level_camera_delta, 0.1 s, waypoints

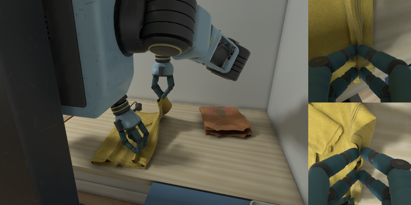R 31 313 859, 0 100 0, 98 0 -20, 0, tips 18 -7 132, 19 8 132, -19 4 131, -19 -7 133. L -55 421 641, 38 92 -11, 78 -39 -49, 0, tips 20 4 130, 19 -8 133, -19 -8 132, -19 5 132. Base. Camera 465, -1 38 93, 100 2 0

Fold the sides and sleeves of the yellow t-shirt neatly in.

R468500506500488499500t501532477i500456461m500459463r500545461 L493492498497494501500t499471480i500545462m500543462r500457461 B500500500
